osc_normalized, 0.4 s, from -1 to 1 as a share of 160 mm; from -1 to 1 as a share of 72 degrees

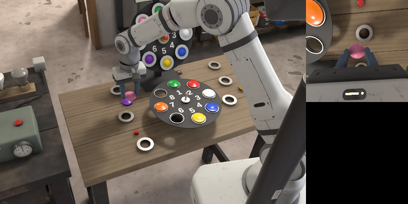R 495 360 93, 0 1 -100, -23 97 1, 43. Camera -356 446 847, 72 -15 -68, -18 -98 2

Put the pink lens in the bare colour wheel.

[0.001, -0.495, 0.122, 0.000, 0.000, 0.000, 0.29]
